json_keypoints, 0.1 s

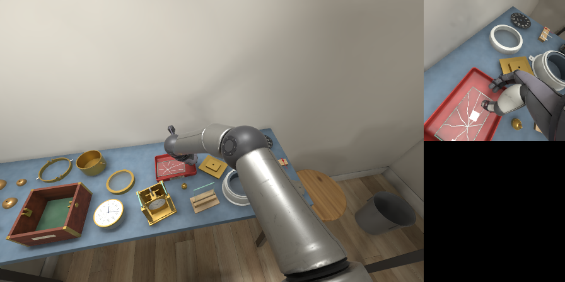R 614 18 58, 35 42 -83, 6 -90 -43, 27, tips 12 20 104, 20 60 105, 6 60 105, -8 33 55. Base. Camera 130 -14 691, 66 -12 -74, -18 -98 0
{"arm": {"points": [572.0, -32.6, 158.1, 612.9, 39.6, 68.2, 615.6, -3.0, 47.7], "thumb": [12.4, 19.7, 104.1], "index": [19.7, 59.5, 105.2], "middle": [5.7, 59.8, 104.7], "ring": [-8.3, 33.5, 55.3]}, "base": [0.0, 0.0, 0.000]}

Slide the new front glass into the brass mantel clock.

{"arm": {"points": [564.1, -37.6, 195.1, 600.2, 38.4, 105.6, 608.4, -8.5, 84.3], "thumb": [12.5, 17.2, 103.7], "index": [19.7, 61.5, 105.1], "middle": [5.6, 61.8, 104.7], "ring": [-8.3, 33.4, 55.6]}}
